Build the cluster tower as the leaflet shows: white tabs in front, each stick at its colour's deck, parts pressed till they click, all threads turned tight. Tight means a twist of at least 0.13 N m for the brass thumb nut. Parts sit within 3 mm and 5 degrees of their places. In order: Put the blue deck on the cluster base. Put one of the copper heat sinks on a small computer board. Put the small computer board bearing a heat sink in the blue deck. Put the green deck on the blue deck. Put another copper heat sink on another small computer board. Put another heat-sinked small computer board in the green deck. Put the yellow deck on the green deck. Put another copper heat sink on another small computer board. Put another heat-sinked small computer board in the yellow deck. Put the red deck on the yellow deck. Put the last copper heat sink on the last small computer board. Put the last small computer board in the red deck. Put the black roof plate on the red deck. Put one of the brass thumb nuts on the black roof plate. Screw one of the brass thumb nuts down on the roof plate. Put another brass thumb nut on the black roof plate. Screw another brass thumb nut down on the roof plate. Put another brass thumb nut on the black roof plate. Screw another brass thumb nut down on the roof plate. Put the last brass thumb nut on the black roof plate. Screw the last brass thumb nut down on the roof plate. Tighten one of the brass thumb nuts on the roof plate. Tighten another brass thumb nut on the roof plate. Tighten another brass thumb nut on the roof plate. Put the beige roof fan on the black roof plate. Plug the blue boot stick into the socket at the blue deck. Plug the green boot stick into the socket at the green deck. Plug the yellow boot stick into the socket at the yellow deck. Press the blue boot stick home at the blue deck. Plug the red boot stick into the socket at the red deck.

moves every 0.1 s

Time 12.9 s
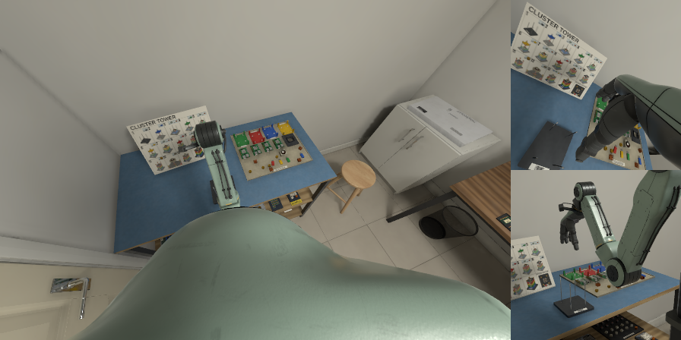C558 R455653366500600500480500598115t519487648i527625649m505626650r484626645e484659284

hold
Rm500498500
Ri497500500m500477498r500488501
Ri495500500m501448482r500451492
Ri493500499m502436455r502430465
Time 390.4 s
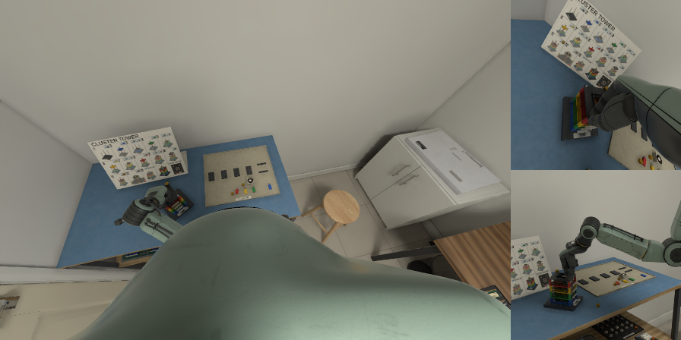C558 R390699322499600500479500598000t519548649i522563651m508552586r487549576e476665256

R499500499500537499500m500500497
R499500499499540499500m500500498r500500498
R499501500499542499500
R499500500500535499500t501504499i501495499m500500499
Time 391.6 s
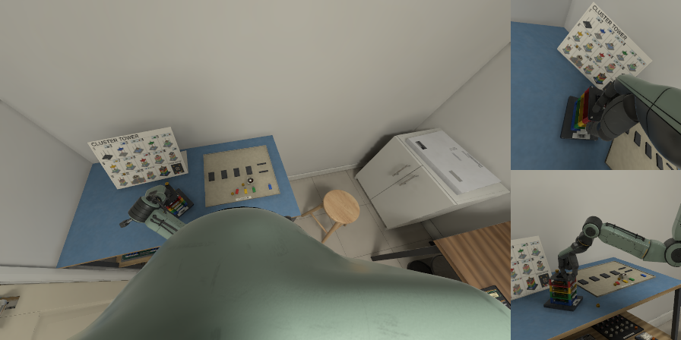C558 R390699322501600500450501587013t519534649i521579650m508553589r487548580e479665256

R501499500500467501500i499499500
R500499501500467501500t500501500
R500500501500467501500i500499500
R500500501500468501500
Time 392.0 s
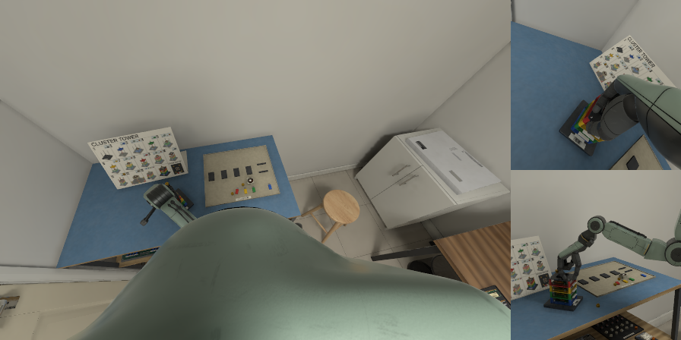C558 R390699322501600500415500552012t519535649i520578650m508553589r487548580e481666257

R499500501500468501500
R500499501500467500500
R500499500499466500500
R500499501499464500500
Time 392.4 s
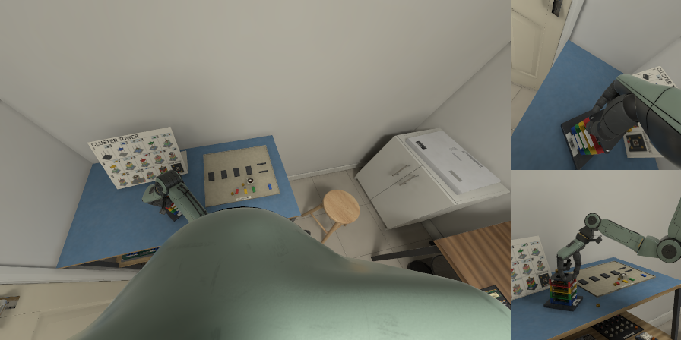C558 R390699322501600500400500504012t519535649i521578650m508553589r487548580e478664264

R500500501499463500500
R500500501499461500500t500503500i500499500
R500499501499459500500t500505500i500496500
R499498501499459500500t500505500
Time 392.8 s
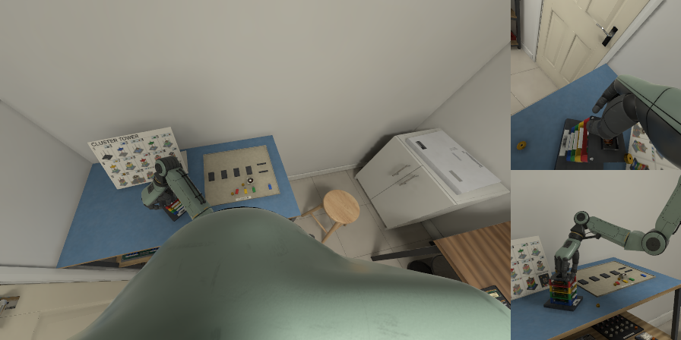C558 R390699322500600500415500447007t519538649i521576650m508553589r487548580e469658277

R499499500500474500500t500505500i500496500
R500499500500495500500t500504500i500496500
R501500499499518500500t500504500i500496500
R501499500499535500500t500504500i500496500
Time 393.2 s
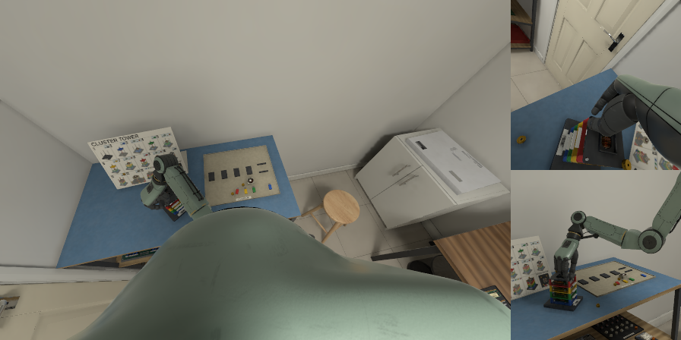C558 R390699322500600500413500450000t519543649i521571650m508553589r487548580e468657279

R501499500500541500500t500504500i500496500
R500499499501540501500t500505500i501496500
R500500500501538501500t500505500i501495500
R499500500500536500500t500504500i501495500
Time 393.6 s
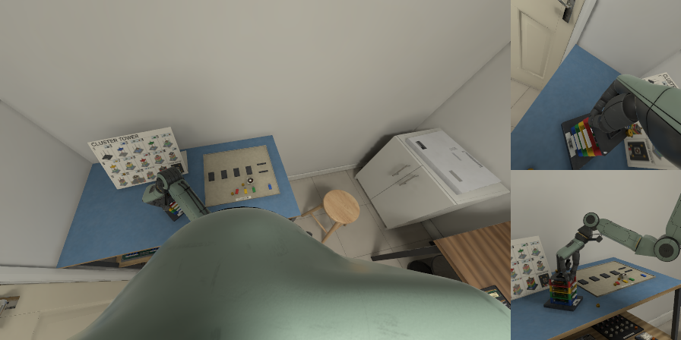C558 R390699322500600500400500508000t520549649i522566651m508553589r487548580e477663267

R500500500500534500500t500501500
R500500500501533501500t501506498i501494498r500500499
R500500500501533500500t501508497i501492497m500500497r500500497
R500500499501532500500t500505498i500495498m500500496r500500496
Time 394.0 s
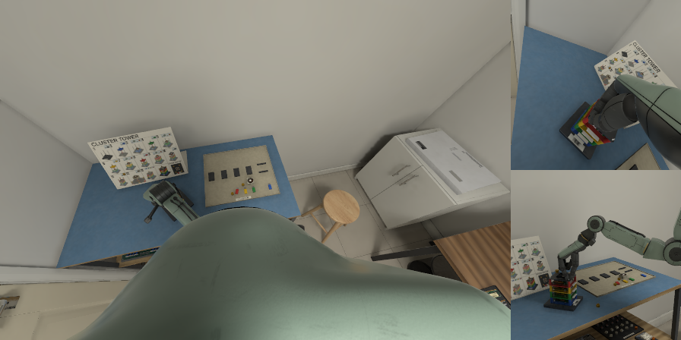C558 R390699322500600499416501555000t520550648i522565650m508553587r487548578e481665259

R500500499501532500500t500504499m500500496r500500496
R500500500501532500500m500500496r500500497
R500501500500532500500r500501498
R500501500500532500500i501496499r500501498
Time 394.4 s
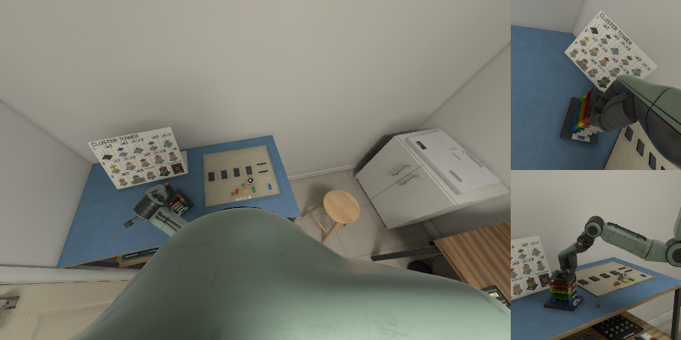C558 R390699322499600499452500588000t519550649i522565650m508553583r487549574e480666256

R500500500500533499500
R500500500500535499500
R499500500500537499500
R499500500500539499500i501495498
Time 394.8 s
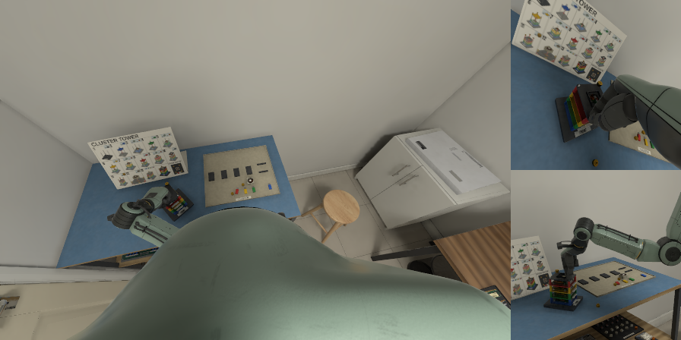C558 R390699322499600500505500600000t519552648i523563650m508553583r487549573e471663257

R499500500500541499500t501505498i501495498
R499501500500539499500
R499500500500510499500t501500500i499500500m500500502r500500502
R500500500499477499500t501491501i498508501m500500504r500499504
